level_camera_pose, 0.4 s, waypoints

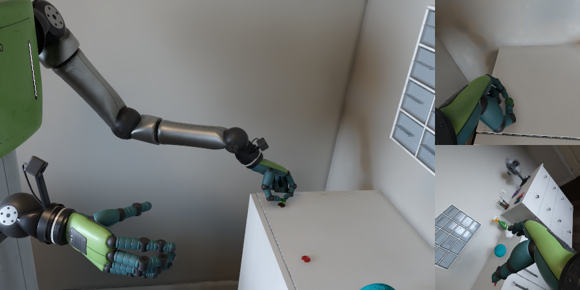R -70 431 546, 90 7 44, 44 3 -90, 96, tips 15 -12 123, 21 106 124, 4 106 125, -13 107 122, -28 104 102. L 233 662 986, 25 85 -47, -87 -2 -48, 7, tips 18 -31 106, 18 -62 108, 6 -44 68, -10 -41 60, -21 -40 54. Camera 674, 3 45 89, 100 -7 0
R483608386590507544544503410096t500500500i500500500m500500500r500500500l500500500 L558665497525585453413498452007t500500500i500500500m500500500r500500500l500500500

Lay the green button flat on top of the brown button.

L558668496526584453413499451004t500498498i501504498m500500499l501501500
